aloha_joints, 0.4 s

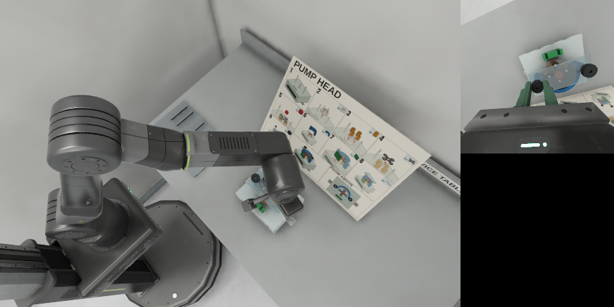R joints 34 43 74 0 62 160, 487 -363 129, 0 0 -100, 24 97 0, 24. Torso joints 487. Camera 347 -483 941, 16 37 -91, 72 -68 -15
[0.587, 0.756, 1.296, 0.001, 1.090, 2.801, 0.21, 0.487]

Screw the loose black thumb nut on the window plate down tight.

[0.587, 0.758, 1.291, -0.002, 1.096, 2.923, 0.35, 0.487]
